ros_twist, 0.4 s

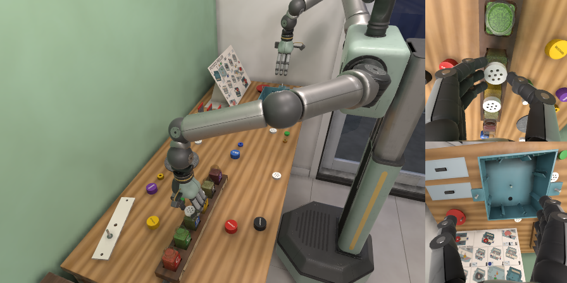R 400 -335 270, 1 0 -100, 0 100 0, 126, tips 0 -75 145, 23 74 147, 0 74 147, -23 74 147. L 544 603 117, -2 0 -100, 100 1 -2, 34, tips 0 25 145, 23 -22 146, 0 -26 147, -23 -21 146. Base. Camera 213 1126 859, 32 -73 -60, -93 -36 -5

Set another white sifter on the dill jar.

right_twist: {linear: {x: 0.000, y: 0.000, z: 0.000}, angular: {x: 0.00, y: 0.00, z: 0.00}}
right_gripper: {position: 0.126}
right_thumb: {thumb_x: 0.000, thumb_y: 0.000, thumb_z: 0.000}
right_index: {index_x: 0.000, index_y: 0.000, index_z: 0.000}
right_middle: {middle_x: 0.000, middle_y: 0.000, middle_z: 0.000}
right_ring: {ring_x: 0.000, ring_y: 0.000, ring_z: 0.000}
left_twist: {linear: {x: -0.001, y: 0.000, z: 0.001}, angular: {x: 0.00, y: 0.00, z: 0.00}}
left_gripper: {position: 0.038}
left_thumb: {thumb_x: 0.000, thumb_y: 0.013, thumb_z: 0.002}
left_index: {index_x: 0.000, index_y: -0.003, index_z: 0.000}
left_middle: {middle_x: 0.000, middle_y: -0.017, middle_z: 0.002}
left_ring: {ring_x: 0.000, ring_y: -0.005, ring_z: 0.000}
cmd_vel: {linear: {x: 0.000, y: 0.000}, angular: {z: 0.000}}
